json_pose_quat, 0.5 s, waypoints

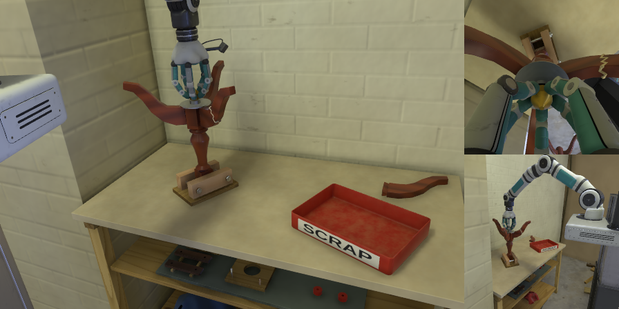R 678 -167 323, 0 0 -100, -88 48 0, 23, tips 0 -18 146, 18 -5 146, 12 16 146, -11 16 146, -19 -6 146. Base. Camera -367 -483 626, 89 19 -42, 17 -98 -8
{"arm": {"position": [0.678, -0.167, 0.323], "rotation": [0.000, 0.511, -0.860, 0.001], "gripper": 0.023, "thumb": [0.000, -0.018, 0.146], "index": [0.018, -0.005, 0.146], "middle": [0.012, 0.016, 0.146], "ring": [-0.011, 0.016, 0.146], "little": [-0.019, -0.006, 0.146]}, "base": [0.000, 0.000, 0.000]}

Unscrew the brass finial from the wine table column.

{"arm": {"position": [0.677, -0.167, 0.323], "rotation": [-0.001, 0.479, -0.878, 0.001], "gripper": 0.029, "thumb": [0.000, -0.023, 0.145], "index": [0.022, -0.007, 0.146], "middle": [0.014, 0.019, 0.146], "ring": [-0.014, 0.019, 0.146], "little": [-0.023, -0.007, 0.145]}}
